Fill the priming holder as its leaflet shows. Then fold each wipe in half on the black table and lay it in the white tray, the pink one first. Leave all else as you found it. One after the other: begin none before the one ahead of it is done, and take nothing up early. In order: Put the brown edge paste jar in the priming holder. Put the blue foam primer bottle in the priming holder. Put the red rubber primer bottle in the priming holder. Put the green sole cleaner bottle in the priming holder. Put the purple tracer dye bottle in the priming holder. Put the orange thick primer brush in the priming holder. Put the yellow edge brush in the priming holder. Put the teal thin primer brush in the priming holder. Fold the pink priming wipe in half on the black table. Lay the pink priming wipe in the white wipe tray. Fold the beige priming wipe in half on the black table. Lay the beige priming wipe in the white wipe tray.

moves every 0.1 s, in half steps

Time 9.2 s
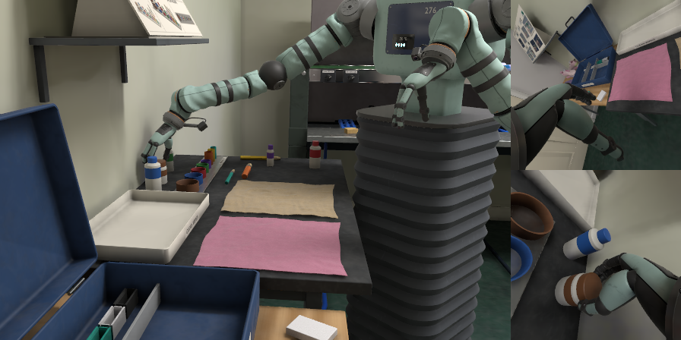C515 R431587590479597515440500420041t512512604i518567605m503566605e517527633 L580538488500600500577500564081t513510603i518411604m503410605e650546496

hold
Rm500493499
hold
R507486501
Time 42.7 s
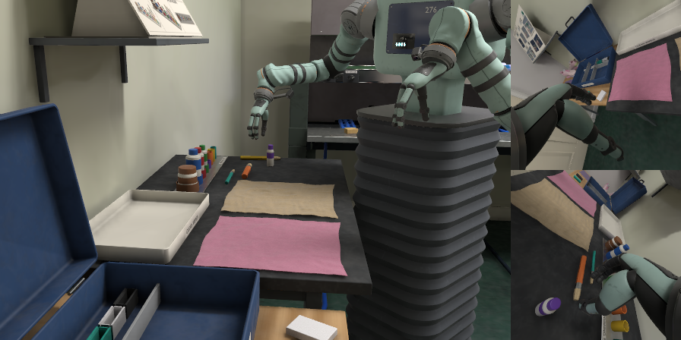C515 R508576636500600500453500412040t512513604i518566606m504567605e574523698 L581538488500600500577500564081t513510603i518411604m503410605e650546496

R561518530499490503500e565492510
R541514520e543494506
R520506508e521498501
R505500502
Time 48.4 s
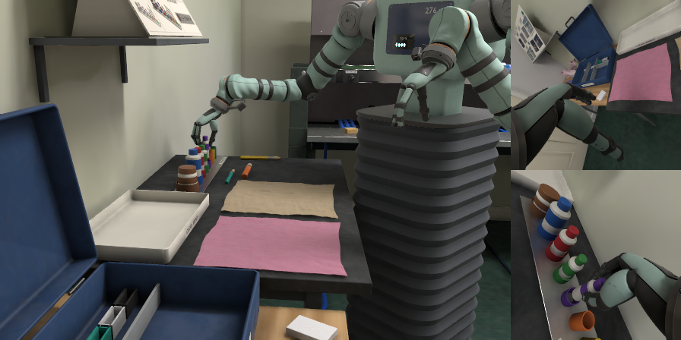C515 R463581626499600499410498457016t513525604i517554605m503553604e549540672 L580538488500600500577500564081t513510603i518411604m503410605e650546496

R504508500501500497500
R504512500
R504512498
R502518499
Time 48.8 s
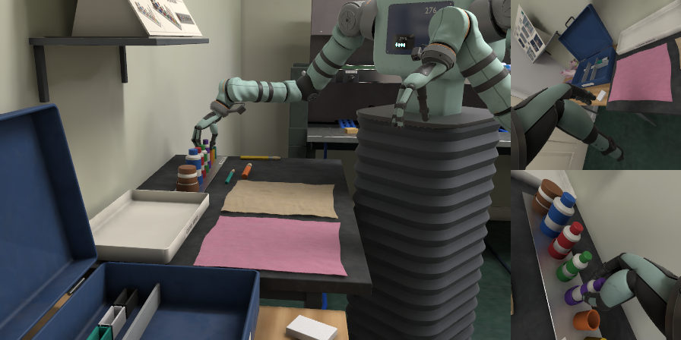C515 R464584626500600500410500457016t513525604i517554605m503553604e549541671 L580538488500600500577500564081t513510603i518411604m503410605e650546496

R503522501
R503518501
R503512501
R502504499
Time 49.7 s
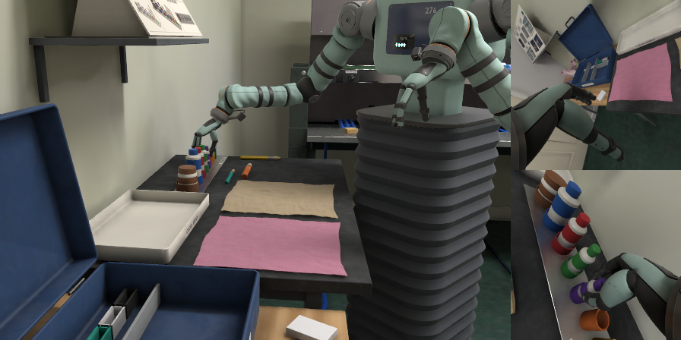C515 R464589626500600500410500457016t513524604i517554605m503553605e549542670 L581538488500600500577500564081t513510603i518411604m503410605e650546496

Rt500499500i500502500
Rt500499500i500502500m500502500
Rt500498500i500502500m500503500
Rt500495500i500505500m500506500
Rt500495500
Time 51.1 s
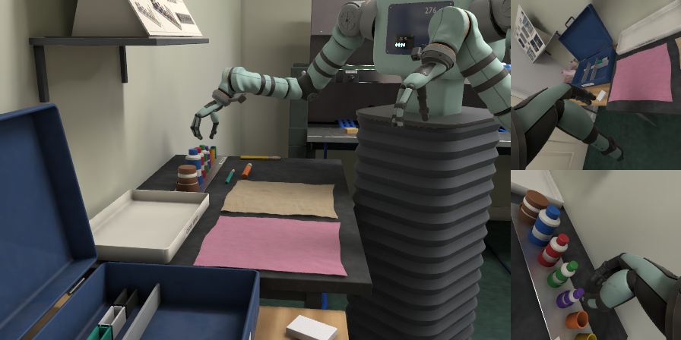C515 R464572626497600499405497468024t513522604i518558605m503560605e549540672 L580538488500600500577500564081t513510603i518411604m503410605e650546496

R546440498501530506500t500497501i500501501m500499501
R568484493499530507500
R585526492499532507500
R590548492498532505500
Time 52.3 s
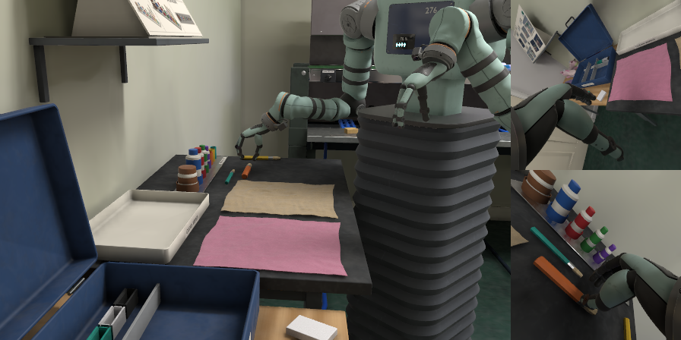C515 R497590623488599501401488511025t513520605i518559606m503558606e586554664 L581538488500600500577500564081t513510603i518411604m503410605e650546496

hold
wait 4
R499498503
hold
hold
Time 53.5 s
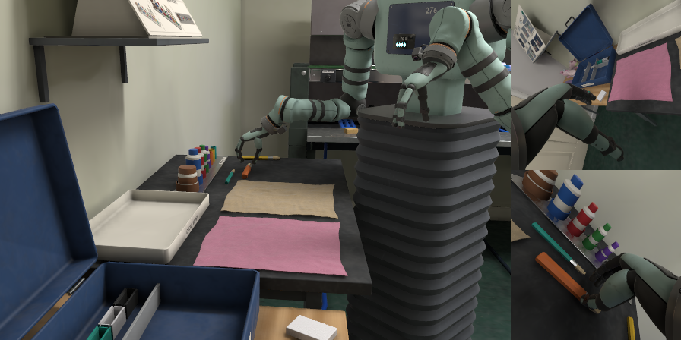C515 R497594623488599501401488511025t513520605i518559606m503558606e586554664 L581538488500600500577500564081t513510603i518411604m503410605e650546496

R502536499502500499500e496498502
R501526502e497500499
hold
hold
hold
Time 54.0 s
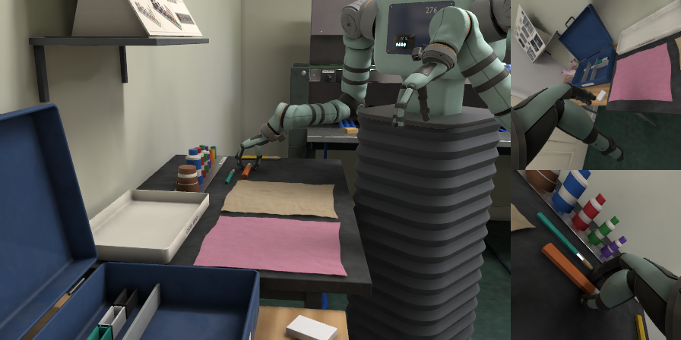C515 R497599623488599502401488511025t513521605i518559606m503558606e585553664 L581538488500600500577500564081t513510603i518411604m503410605e650546496

Rt500506500i500494500m500494500
hold
Rt500506500i500494500m500494500
Rt500506500i500494500m500495500
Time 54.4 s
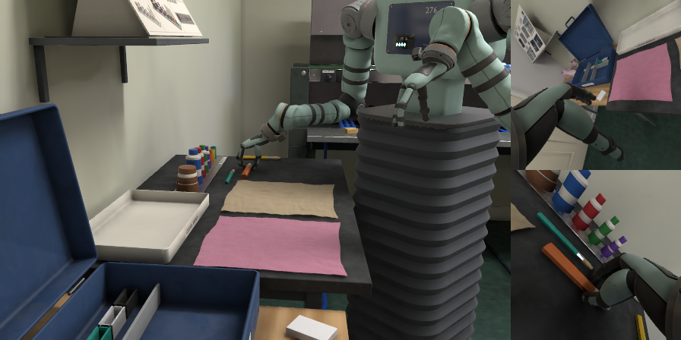C515 R497599623488599502401488511015t513525605i518553606m503553606e585553664 L581538488500600500577500564081t513510603i518411604m503410605e650546496

Rt500506498i500496499m500498499
Rt501511496i500493497m500497498
Rt501514494i499492496m500496497
Rt501514495i499492497
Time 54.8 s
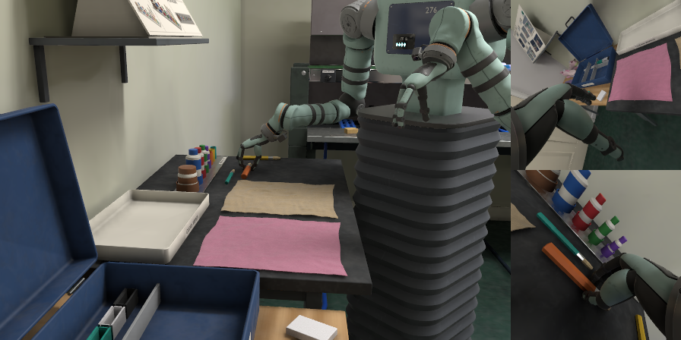C515 R497599623488599502401488511012t513527604i518552605m503552605e585553664 L581538488500600500577500564081t513510603i518411604m503410605e650546496

Rm500495498
Ri500491497
hold
hold
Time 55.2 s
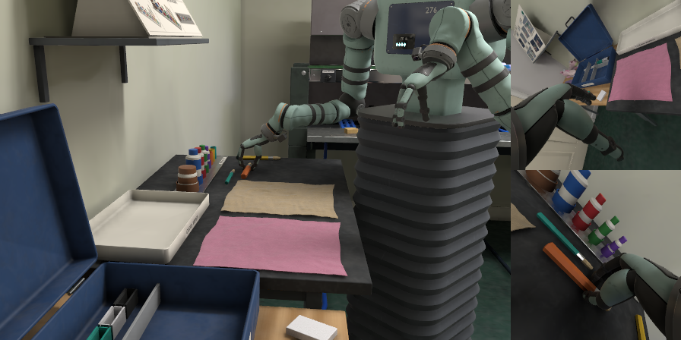C515 R497599623488599502401488511012t513527604i518552605m503552605e585553664 L581538488500600500577500564081t513510603i518411604m503410605e650546496

R502484499504496505500
R501472497511492508500
R499462498517488512500
R498456501522482514500
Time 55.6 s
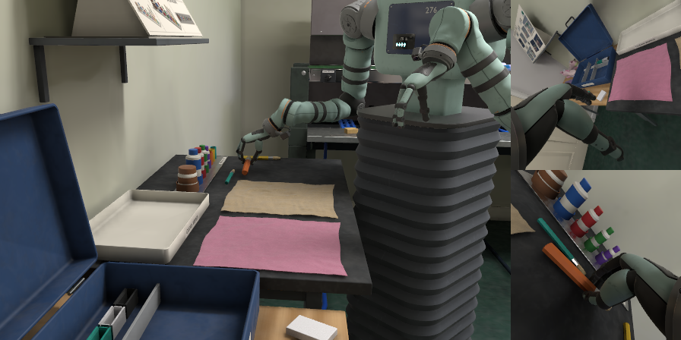C515 R497593623481598510402481502012t513527604i518552605m503552605e586553665 L581538488500600500577500564081t513510603i518411604m503410605e650546496

R498456501526480516500
R496460500527480518500e486486527
R494464501526480516500
R493466504526480516500
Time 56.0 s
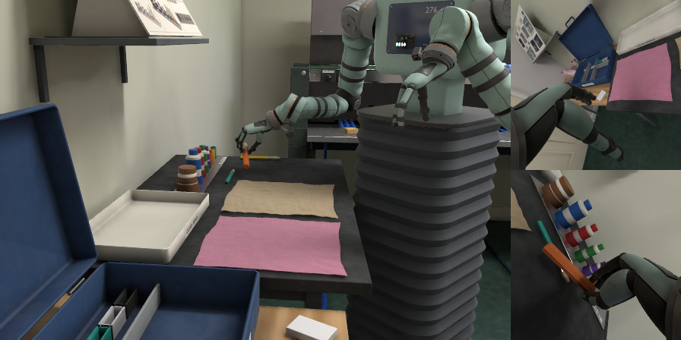C515 R495584623466590526406470481012t513527604i518552605m503552605e583550670 L581538488500600500577500564081t513510603i518411604m503410605e650546496

R493468504526478516500
R493470504526478516500
R491470504527480518500
R489472505527480518500
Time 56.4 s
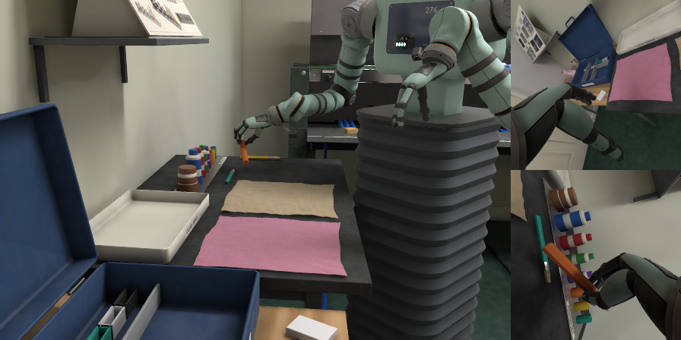C515 R493578625449578536416464460012t513527604i518552605m503552605e580546676 L581538488500600500577500564081t513510603i518411604m503410605e650546496

R487474506526478516500
R487476506526478516500e472472534
R487478506526480516500e471470532
R487478509527480518500
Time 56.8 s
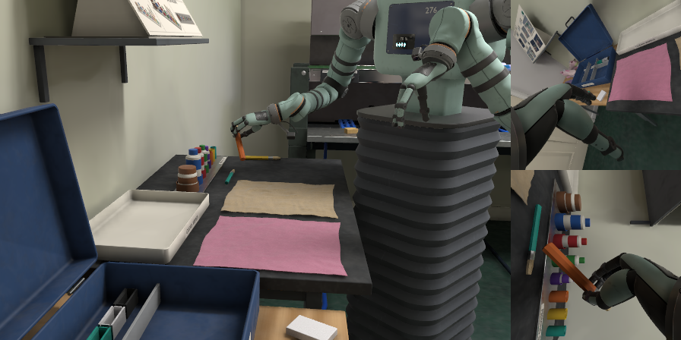C515 R489572626434563541429464440012t513527604i518552605m503552605e574540683 L581538488500600500577500564081t513510603i518411604m503410605e650546496

R485478510527480518500
R484482508526480516500
R483482511526480516500
R481482511526478516500
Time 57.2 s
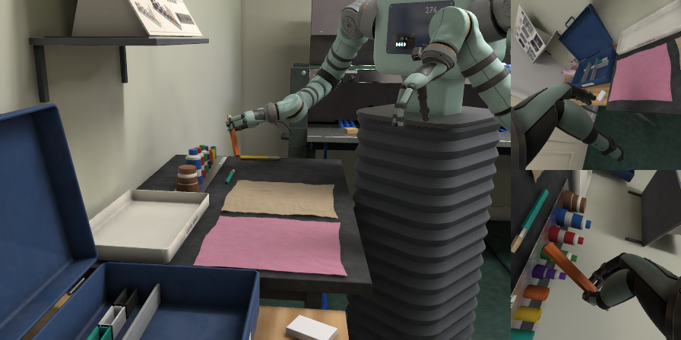C515 R484568628420544541444470423012t513527604i518552605m503552605e569533689 L581538488500600500577500564081t513510603i518411604m503410605e650546496

R479484512526478516500
R478486513526480516500e468460520
R476486514527480518500
R474488515527480518500
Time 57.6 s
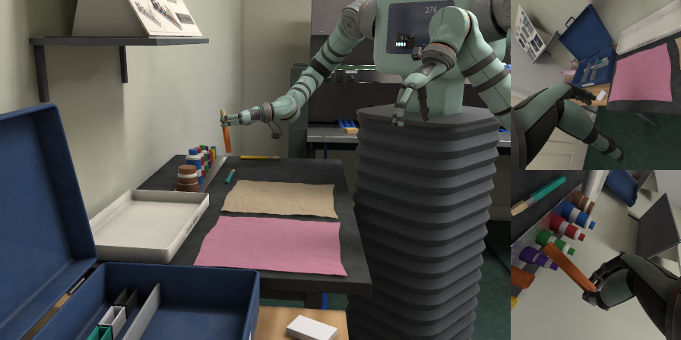C515 R479565631410528535459480411012t513527604i518552605m503552605e562525694 L581538488500600500577500564081t513510603i518411604m503410605e650546496

R472490516526480516500
R469490518526480516500
R465494519526480516500
R464498522525480515500
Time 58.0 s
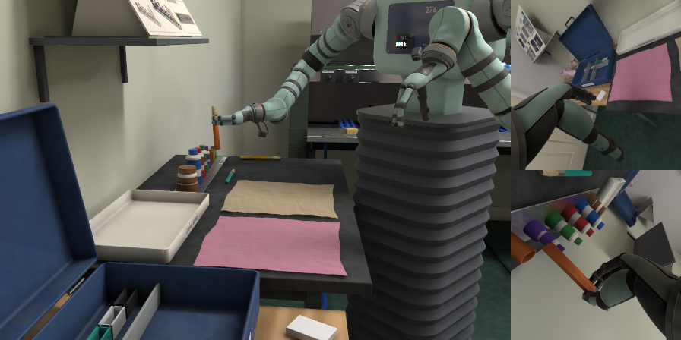C515 R471564635403508522478496403012t513527604i518552605m503552605e556517696 L581538488500600500577500564081t513510603i518411604m503410605e650546496

R469502519520484513500
R475502512513490509500
R487500506
R498498501503500501500
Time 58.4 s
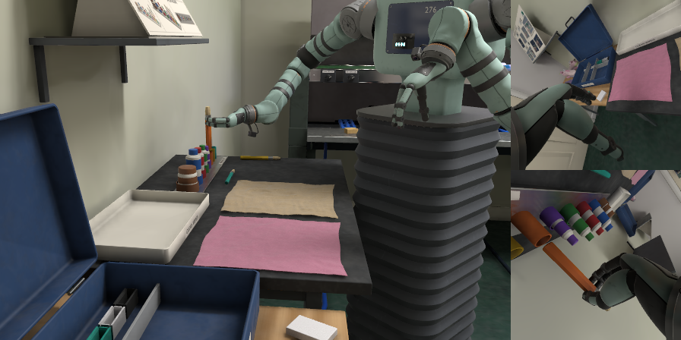C515 R466565638401501516484504401012t513527604i518552605m503552605e552515695 L580538488500600500577500564081t513510603i518411604m503410605e650546496

hold
R503496501500500500500
R503494501
R502496499
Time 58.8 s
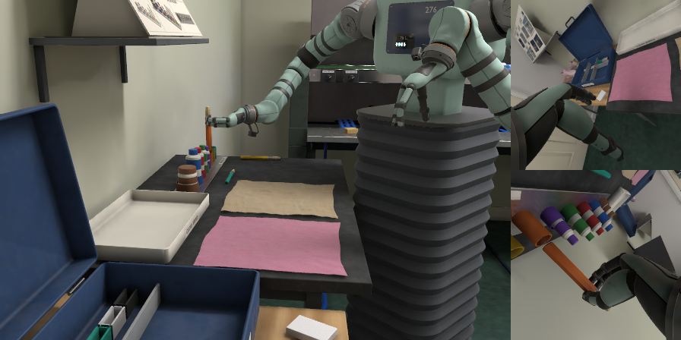C515 R466564638401501516484504401012t513527604i518552605m503552605e551515695 L581538488500600500577500564081t513510603i518411604m503410605e650546496

R501504497498500501500
R501512497496500502500
R502520499
R502526499
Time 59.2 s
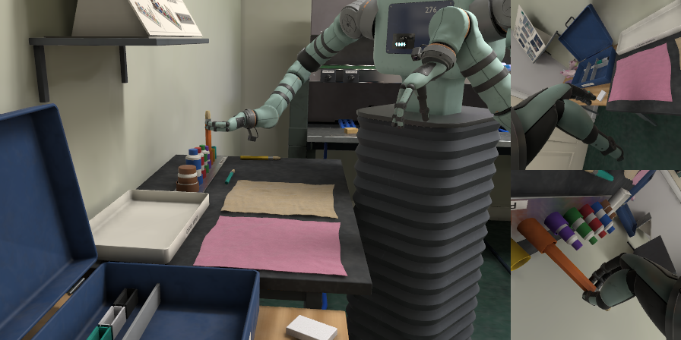C515 R466569637401500516484502401012t513527604i518552605m503552605e552518694 L581538488500600500577500564081t513510603i518411604m503410605e650546496

R502530499
R504534498
R502530499
R503522501
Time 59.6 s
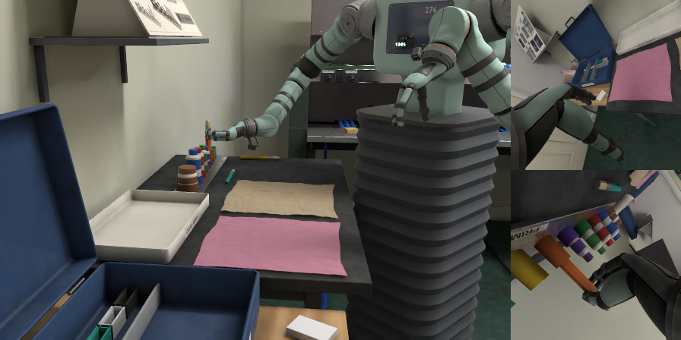C515 R466576637401500516484502401012t513527604i518552605m503552605e552523691 L581538488500600500577500564081t513510603i518411604m503410605e650546496

R503510501
R502500499
hold
Rt500513496
hold
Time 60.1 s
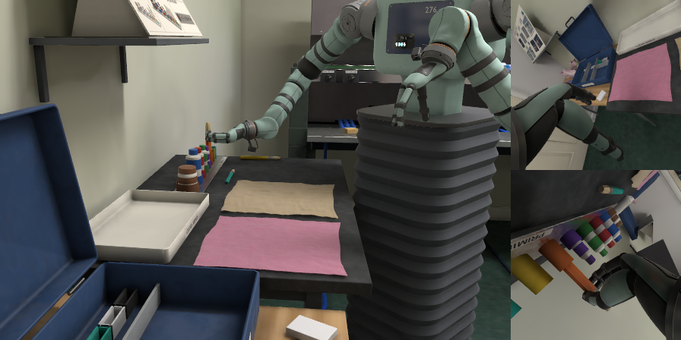C515 R466577637401500516484502401012t513527604i518552605m503552605e552524690 L581538488500600500577500564081t513510603i518411604m503410605e650546496

hold
hold
R504496498
hold
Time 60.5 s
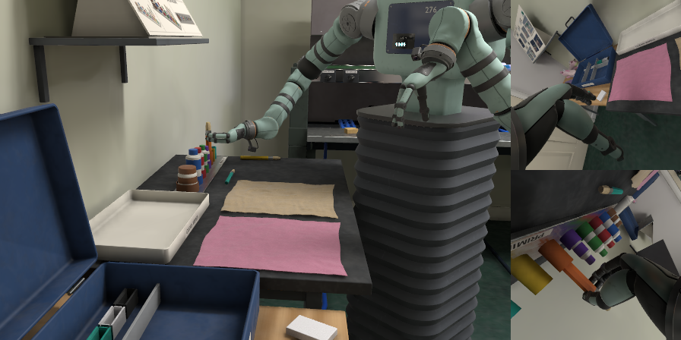C515 R466577637401501516484502401012t513527604i518552605m503552605e552524690 L581538488500600500577500564081t513510603i518411604m503410605e650546496

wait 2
Rt500507498i500495499m500498499
Rt499500500i500499500m500499500
Rt500499500i500501500m500501500
Rt500499500i500502500m500502500
Rt500498500i500503500m500503500
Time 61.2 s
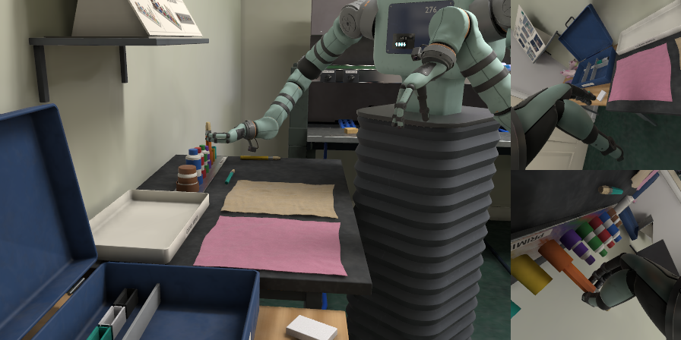C515 R466577637401500516484502401016t513525604i518553605m503553605e552524690 L581538488500600500577500564081t513510603i518411604m503410605e650546496

Rt500498500i500503500m500503500
Rt500496500i500504500m500504500
hold
Rt500497500
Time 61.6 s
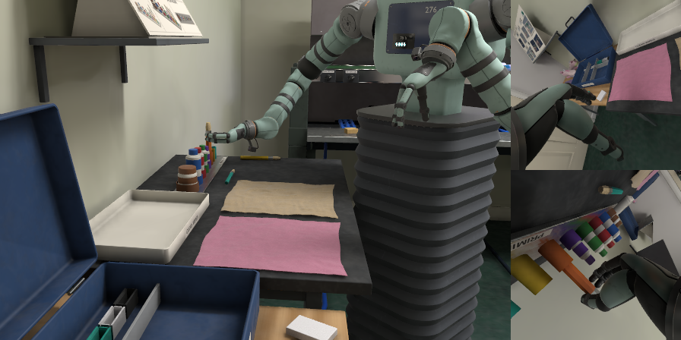C515 R466577637401500516484502401023t512521604i518557605m503558605e552524690 L581538488500600500577500564081t513510603i518411604m503410605e650546496

Ri500501500m500501500
hold
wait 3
Re511510499
Rt500502500i500498500m500498500e521518498
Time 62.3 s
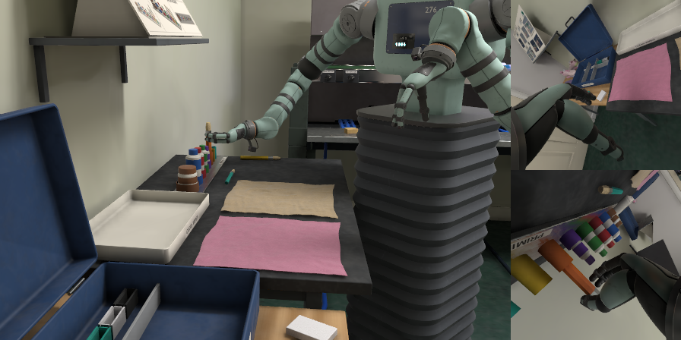C515 R466577637401501516484502401026t512520604i518558605m503558605e553525690 L580538488500600500577500564081t513510603i518411604m503410605e650546496

R521496497t501504500m501499500
R542496495t500501500i500499500
R547496501499498489500t500501500i500499500m500499500
R543498510497498475500
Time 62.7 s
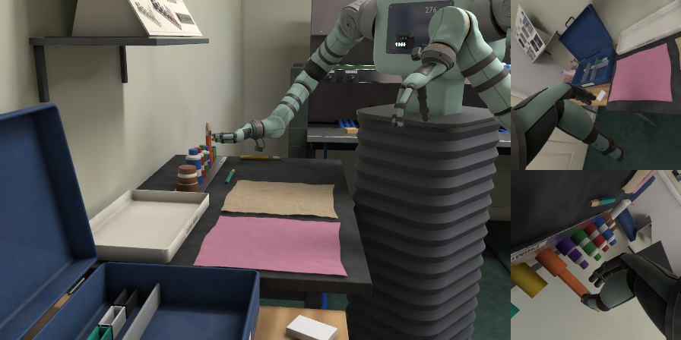C515 R473577637401504516484503401022t513522604i518557605m504557605e559525693 L581538488500600500577500564081t513510603i518411604m503410605e650546496

R533498517496498469500
R526498521497498466500
R524498522496498464500
R521498521496498464500
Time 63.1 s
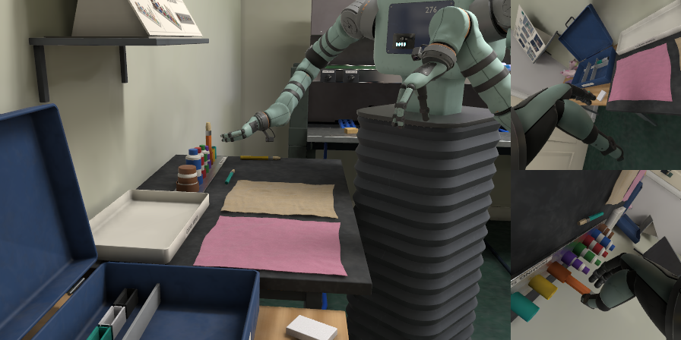C515 R479578641406530514487503401021t513522604i518556605m503556605e559513699 L581538488500600500577500564081t513510603i518411604m503410605e650546496

R518500518497498466500
R518498518497498466500
R518498518496498464500
R517498516497498466500
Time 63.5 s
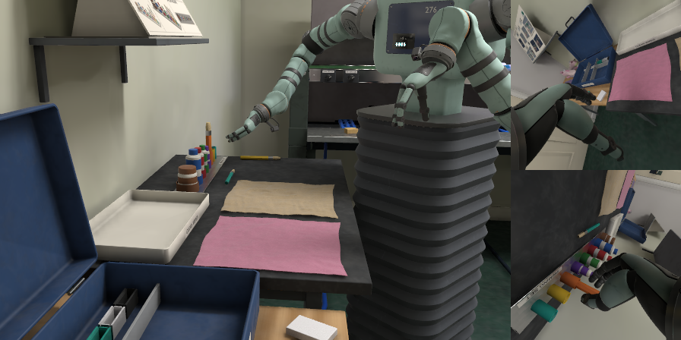C515 R483580646417555511489504401021t513522604i518556605m503556605e556501702 L581538488500600500577500564081t513510603i518411604m503410605e650546496

R516498514497498466500
R516500514496498464500
R514500515497498466500
R517500516497498466500
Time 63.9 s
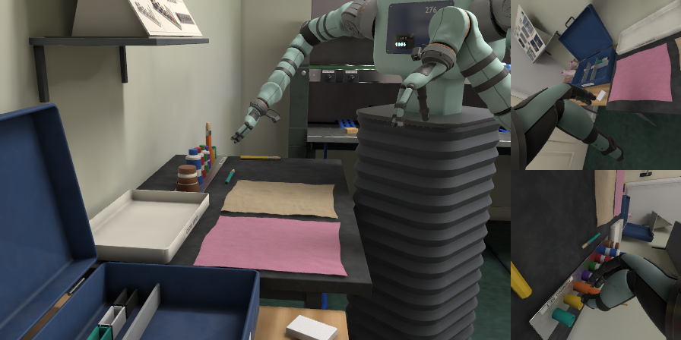C515 R487581649435575508492504400021t513522604i518556605m503556605e555494703 L581538488500600500577500564081t513510603i518411604m503410605e650546496

R517500516497498466500
R517500516498498465500
R519502515498498463500
R520502513496498464500
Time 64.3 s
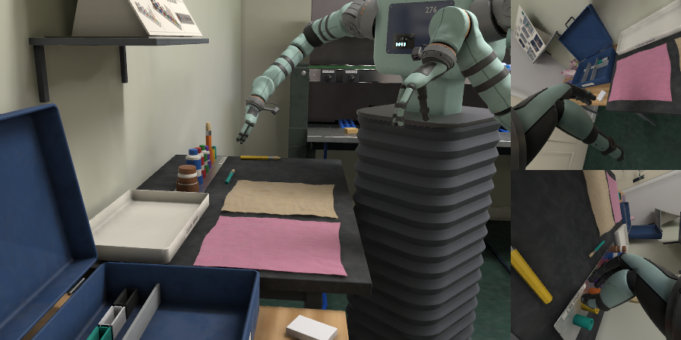C515 R492582653457590505494503400021t513522604i518556605m503556605e557495704 L581538488500600500577500564081t513510603i518411604m503410605e650546496

R521502512496498464500
R522504514497498466500
R525506515497498466500
R529506515497498466500
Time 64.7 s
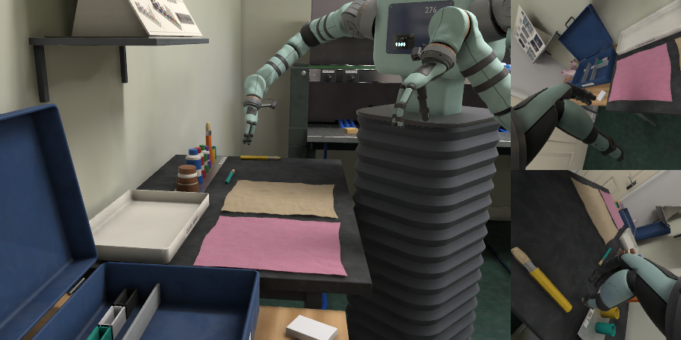C515 R497584656483598502497501400021t513522604i518556605m503556605e554495703 L581538488500600500577500564081t513510603i518411604m503410605e650546496

R543512515497500470500
R556522515498500479500
R552526510
R538526504501500497500
